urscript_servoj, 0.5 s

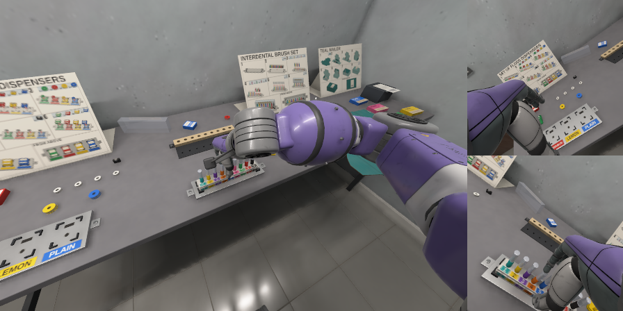R joints 97 54 -70 137 41 -91 75, 466 -138 99, 5 1 -100, 100 0 5, 25, tips 15 18 124, 15 74 125, 6 44 74, -10 41 66. L joints 122 93 -46 125 96 -95 33, 377 359 323, 0 0 -100, -100 0 0, 96, tips 15 12 123, 21 -106 124, 4 -106 125, -13 -107 122. Torso joints 337. Base. Head -25 45. Camera 183 -34 441, 64 -31 -70, -43 -90 0
servoj([1.6946, 0.9430, -1.2134, 2.3845, 0.7091, -1.5807, 1.3151]) # right
rq_move(188) # right
set_thumb([0.015, 0.018, 0.124]) # right
set_index([0.015, 0.074, 0.125]) # right
set_middle([0.006, 0.044, 0.074]) # right
set_ring([-0.010, 0.041, 0.066]) # right
servoj([2.1359, 1.6236, -0.7974, 2.1824, 1.6691, -1.6540, 0.5759]) # left
rq_move(0) # left
set_thumb([0.015, 0.012, 0.123]) # left
set_index([0.021, -0.106, 0.124]) # left
set_middle([0.004, -0.106, 0.125]) # left
set_ring([-0.013, -0.107, 0.122]) # left
set_torso([0.337])
set_base([0.000, 0.000, 0.0000])
set_head([-0.4446, 0.7779])

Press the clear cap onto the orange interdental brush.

servoj([1.7493, 0.9216, -1.2095, 2.3537, 0.8075, -1.6126, 1.3014]) # right
rq_move(189) # right
set_base([0.000, 0.000, 0.0001])
set_head([-0.4431, 0.7775])
